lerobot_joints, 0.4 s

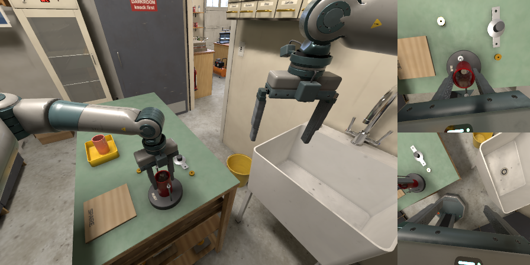R joints 120 42 -92 115 -62 97 -105, 488 -188 1181, 0 0 -100, 0 -100 0, 128. L joints 97 40 -100 124 -89 82 122, 490 164 947, 0 0 -100, 63 -78 0, 57. Torso joints 701. Base. Camera 143 6 1441, 80 6 -60, 7 -100 0
{"right_j1.pos": 120.0, "right_j2.pos": 41.8, "right_j3.pos": -91.8, "right_j4.pos": 114.9, "right_j5.pos": -62.1, "right_j6.pos": 96.8, "right_j7.pos": -105.5, "right_grip.pos": 100, "left_j1.pos": 96.9, "left_j2.pos": 40.4, "left_j3.pos": -100.1, "left_j4.pos": 124.4, "left_j5.pos": -89.1, "left_j6.pos": 82.3, "left_j7.pos": 122.5, "left_grip.pos": 44, "t1.pos": 700.8, "forward.pos": 0.0, "left.pos": 0.0, "turn_left.pos": 0.0}

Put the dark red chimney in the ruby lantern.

{"right_j1.pos": 120.0, "right_j2.pos": 41.8, "right_j3.pos": -91.8, "right_j4.pos": 114.9, "right_j5.pos": -62.1, "right_j6.pos": 96.9, "right_j7.pos": -105.5, "right_grip.pos": 100, "left_j1.pos": 96.8, "left_j2.pos": 40.4, "left_j3.pos": -100.1, "left_j4.pos": 124.3, "left_j5.pos": -89.1, "left_j6.pos": 82.3, "left_j7.pos": 122.5, "left_grip.pos": 58, "t1.pos": 700.6, "forward.pos": 0.0, "left.pos": 0.0, "turn_left.pos": 0.0}
